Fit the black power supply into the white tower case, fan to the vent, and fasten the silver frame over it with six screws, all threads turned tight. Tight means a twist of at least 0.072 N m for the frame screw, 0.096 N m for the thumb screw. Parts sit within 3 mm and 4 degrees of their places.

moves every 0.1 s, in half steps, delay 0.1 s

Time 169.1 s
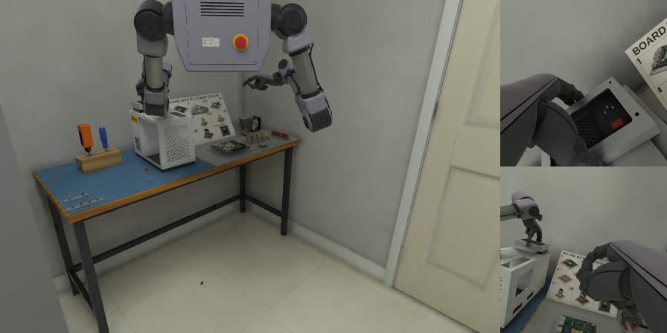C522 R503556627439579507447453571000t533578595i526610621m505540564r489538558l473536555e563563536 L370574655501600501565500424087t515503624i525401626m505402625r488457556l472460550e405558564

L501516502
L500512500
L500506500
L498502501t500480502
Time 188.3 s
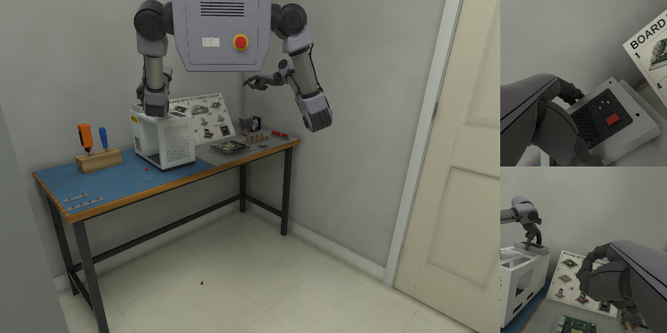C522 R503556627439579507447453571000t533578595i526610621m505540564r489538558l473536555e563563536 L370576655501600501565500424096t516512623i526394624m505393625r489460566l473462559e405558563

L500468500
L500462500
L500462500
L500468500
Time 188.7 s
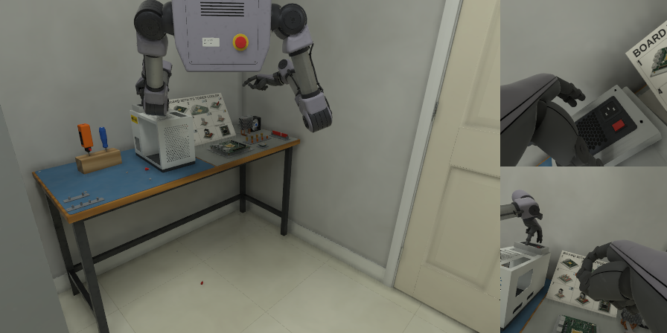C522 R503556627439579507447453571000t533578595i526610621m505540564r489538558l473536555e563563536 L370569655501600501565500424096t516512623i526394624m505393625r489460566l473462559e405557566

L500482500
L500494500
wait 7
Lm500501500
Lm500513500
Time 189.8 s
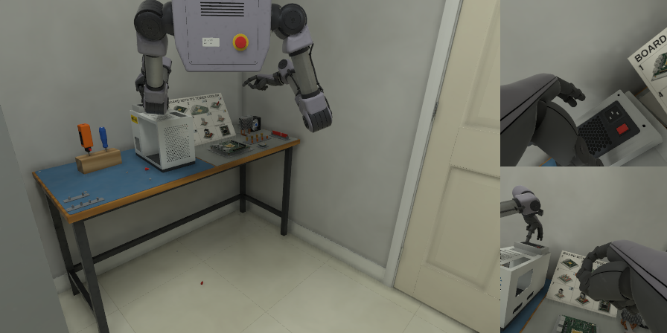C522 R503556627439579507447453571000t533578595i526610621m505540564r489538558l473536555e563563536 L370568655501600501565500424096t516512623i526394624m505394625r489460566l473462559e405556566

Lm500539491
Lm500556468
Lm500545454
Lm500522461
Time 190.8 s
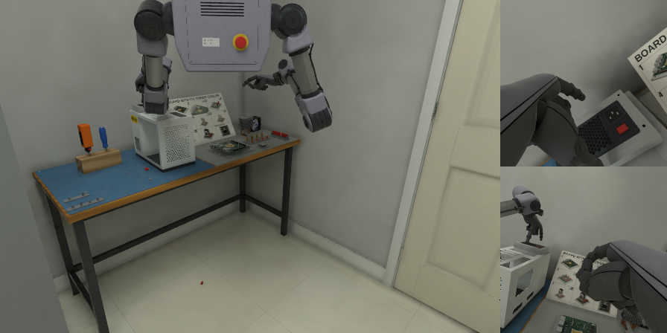C522 R503556627439579507447453571000t533578595i526610621m505540564r489538558l473536555e563563536 L370568655501600501565500424072t516512623i526394624m505456574r489460566l473462559e405556566

hold
L499484498498504501500t499492502i499508502
L497464497496508499500t499489502i499511502
L495438491493516496500t500487501i499513501
L493422483488524493500t500488497i499511497
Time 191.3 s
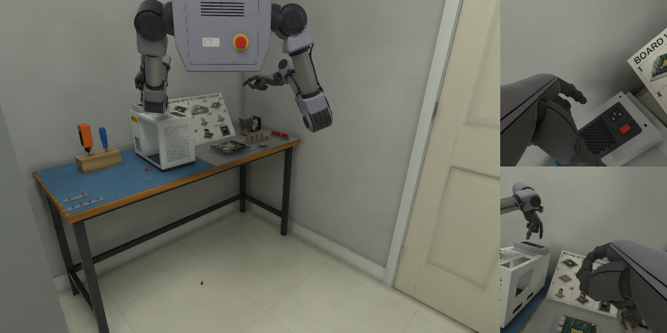C522 R503556627439579507447453571000t533578595i526610621m505540564r489538558l473536555e563563536 L369561654502600498561497421055t515502625i525406626m505456574r489460566l473462559e402554569

L487418468485530491500t500490493i499510492
L484426455485534490500t500490489i499510489
L483452444485532490500t500491486i499509487
L482476439487532489500t500490490i499509491
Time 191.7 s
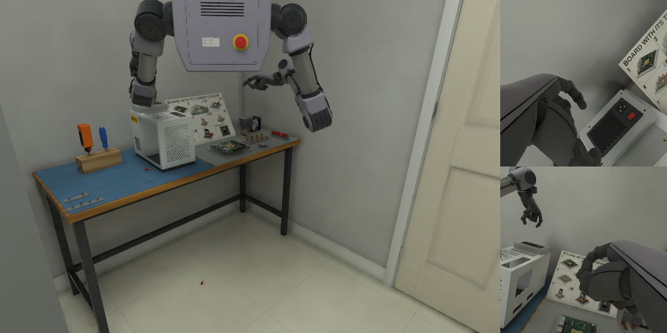C522 R503556627439579507447453571000t533578595i526610621m505540564r489538558l473536555e563563536 L366546644507599486539484409031t515486611i524422612m505456574r489460566l473462559e387548570

L476506426488534487500t500490495i499509496
L468528409490536484500t500490499i499510499
L467552399489538480500t500489500i499511500
L472570402492536477500t500499500i500501500
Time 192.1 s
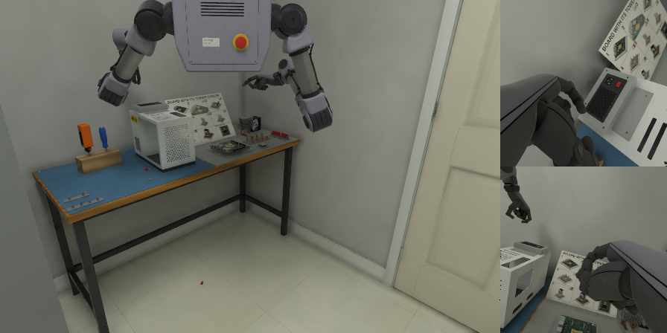C522 R503556627439579507447453571000t533578595i526610621m505540564r489538558l473536555e564563536 L361553625512596476512475404013t515473609i523435610m505456574r489460566l473462559e360540545

L476584411496530476500t501497498i500502498m500500498r500500498l500500499
L478592417498526476500t500504500i500503500m500501500r500500501l500500501
L478602425500522477500t500500501m500500501r500500501
L479606435503516481500t500498501m500500501
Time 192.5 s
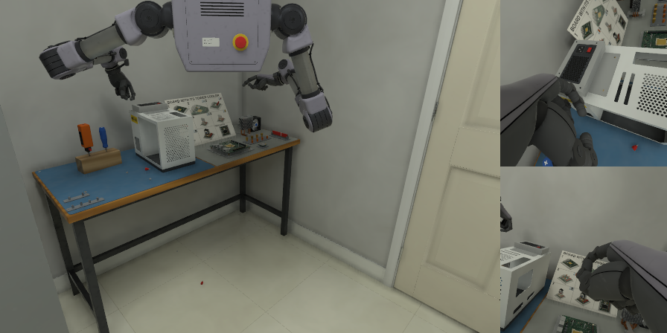C522 R503556627439579507447453571000t533578595i526610621m505540564r489538558l473536555e564563536 L357572608521593471490473404013t515475609i522437610m505457574r489460566l473462560e339508519

L480612441506512484500t500496500
L481616445509510485500t500495500
L485618450509508487500t500497498i499504498m500500499r500500499l500500499
L486620456508504490500t500501500i500501500m500500499r500499500
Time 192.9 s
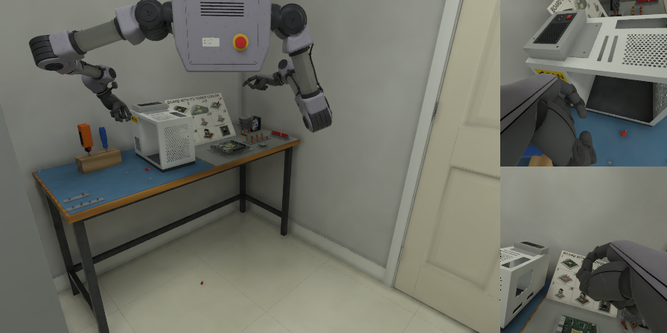C522 R503556627439579507447453571000t533578595i526610621m505540564r489538558l473536555e563563536 L354593599528592474482479404008t516470608i522438609m505456574r489460566l473462560e341513513

L488624462508502492500t500500499i500501500r500499500
L490626470507502494500t500500501i500498501m500500501r500500501
L491624475508502498500m500500501r500501500
L495622481508500498500
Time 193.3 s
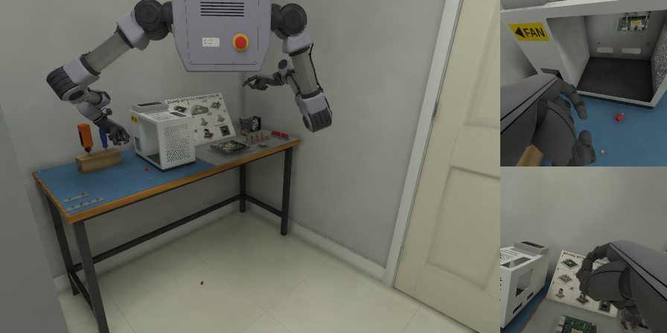C522 R503556627439579507447453571000t533578595i526610621m505540564r489538558l473536555e563564536 L352619592533592479480485403008t516470608i522438609m505457574r489460566l473462559e355536511

L496610486506498500500
L498596492506498500500
L498570494
L499542496
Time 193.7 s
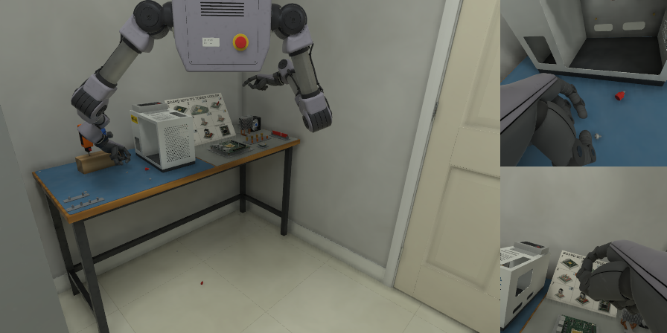C522 R503556627439579507447453571000t533578595i526610621m505540564r489538558l473536555e563564536 L352639590534592483480489403008t516470609i522438610m505457575r489460566l473462559e365548518

L497520497501500502500
L498512499
hold
L500502500
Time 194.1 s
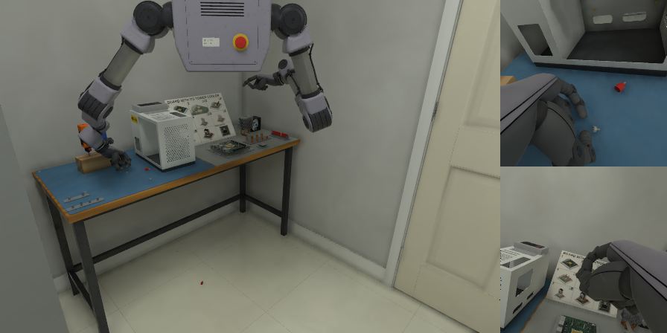C522 R503556627439579507447453571000t533578595i526610621m505540564r489538558l473536555e563563536 L352642590534593483480490402008t516470609i522438610m505457575r489460566l473462559e367550520

hold
hold
L509506495
L516510492
L514518492
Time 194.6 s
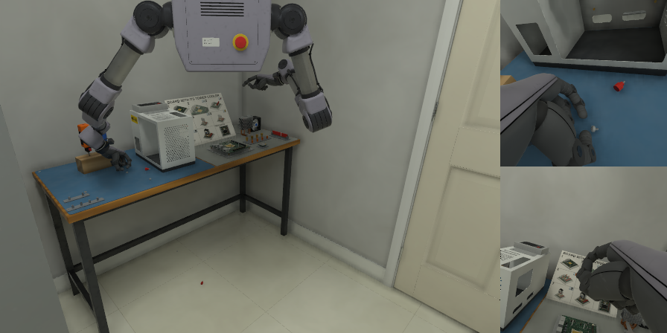C522 R503556627439579507447453571000t533578595i526610621m505540564r489538558l473536555e563563536 L354643588534593483480490402008t516470609i522438610m505457575r489460566l473462559e368550519

L505520495
L500516500
L500510500
L500506500
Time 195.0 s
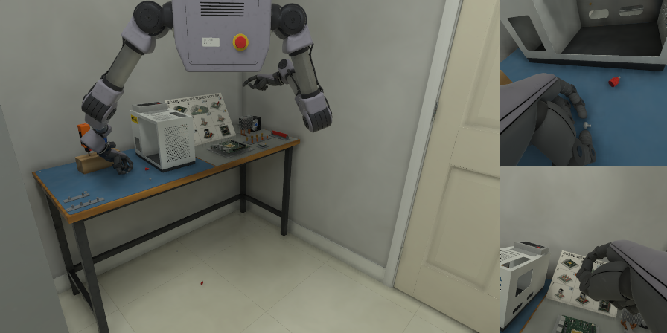C522 R503556627439579507447453571000t533578595i526610621m505540564r489538558l473536555e563563536 L354646588534593483480490402008t516470609i522438610m505457575r489460566l473462559e369552521

hold
hold
L500498500
L500494500t500499500i500499501
hold
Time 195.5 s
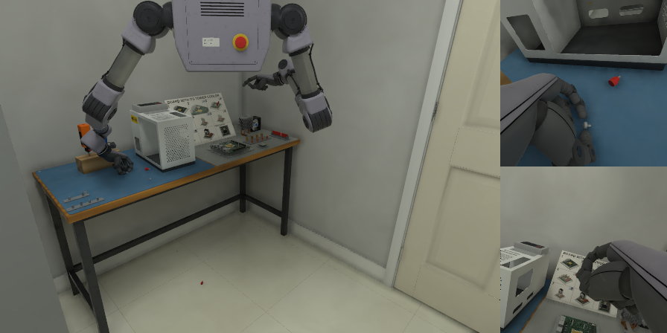C522 R503556627439579507447453571000t533578595i526610621m505540564r489538558l473536555e563563536 L354646588534593483481490402008t516470609i522438610m505457575r489460566l473462559e369551520

hold
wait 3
Lt500497500i500504500
Lt500495500i500506500
hold
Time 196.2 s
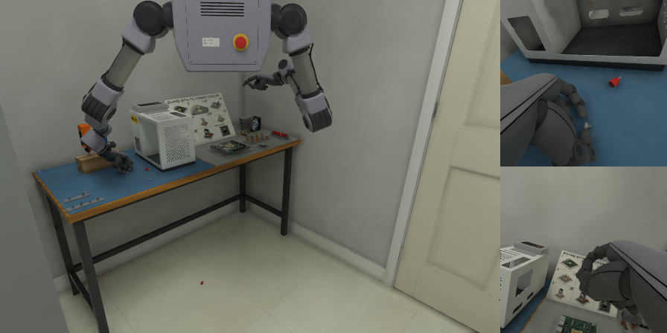C522 R503556627439579507447453571000t533578595i526610621m505540564r489538558l473536555e563563536 L354646588534593483480490402005t516468609i522439610m505457575r489460566l473462559e369551520

Lt500497500i500506499
Lt500498500i500506500
Lt500498500i500505500
Lt500501499i500501499
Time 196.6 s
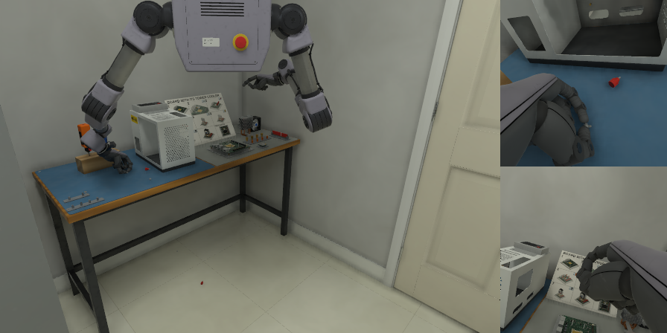C522 R503556627439579507447453571000t533578595i526610621m505540564r489538558l473536555e563563536 L354646588534593483480490402000t516464609i521446610m505457575r489460566l473462559e369551520

Lt500500499i500501498m500500498r500499499l500500499
L499498498t500499499m500500497r500499498l500500498
L500492500t500497499i500502499m500500497r500500497
L500486500m500500498r500500498
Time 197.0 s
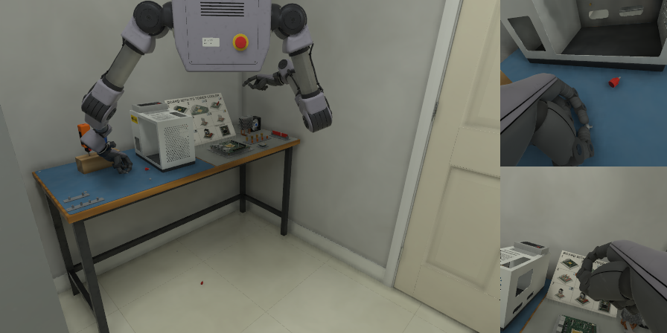C522 R503556627439579507447453571000t533578595i526610621m505540564r489538558l473536555e563563536 L354645588534593483480490402000t516465608i521447609m505456572r489459565l473462558e369551520

L500480500l500500499
L500482500m500500499
L500488500r500500499
hold
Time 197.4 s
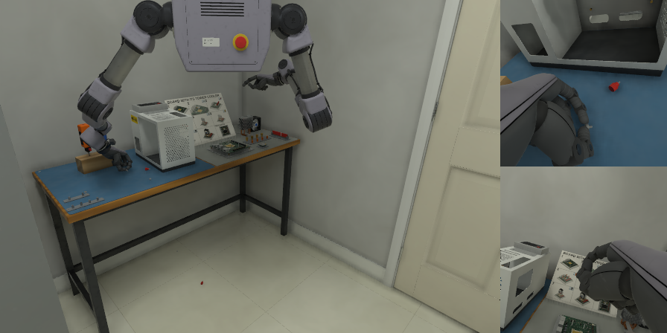C522 R503556627439579507447453571000t533578595i526610621m505540564r489538558l473536555e563563536 L354642588533593483481489402000t515464608i521447609m505456571r489460563l473462557e367549517

hold
hold
hold
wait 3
L502488501502502501500
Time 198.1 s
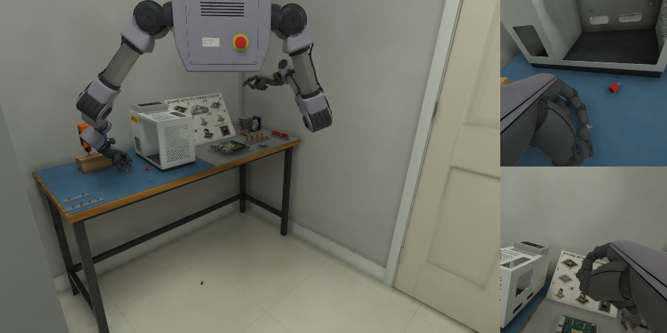C522 R503556627439579507447453571000t533578595i526610621m505540564r489538558l473536555e563563536 L354642588534593483480490402000t515464608i521447609m505456570r489460562l473462556e367549517

L503470503505504503500
L500448508508506508500
L501430512514510513500
L506410521519516518500
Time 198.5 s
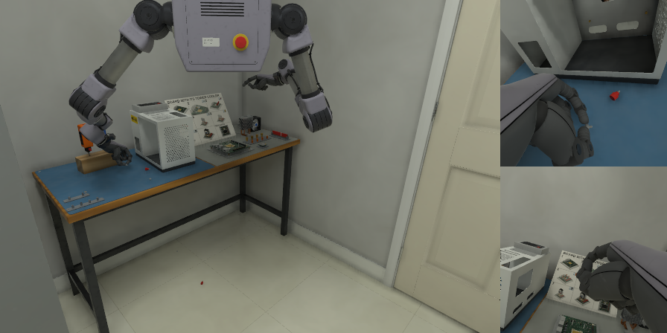C522 R503556627439579507447453571000t533578595i526610621m505540564r489538558l473536555e563563536 L354630591526596489475495403000t515464608i521447609m505456570r489460562l473462556e362544510

L511396532522520521500
L513392542527522522500
L513394550529524523500
L514396554529526525500
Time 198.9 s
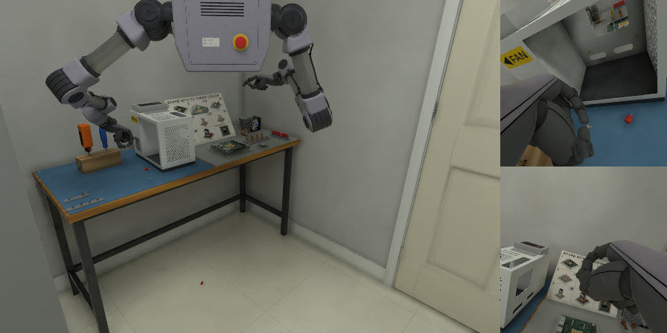C522 R503556627439579507447453571000t533578595i526610621m505540564r489538558l473536555e563563536 L356608600508600504460507409000t515464608i521447609m505456570r489460562l473462556e351528504

L516398560530528527500
L517400564532528527500
L517406564532526527500
L516408568532528529500
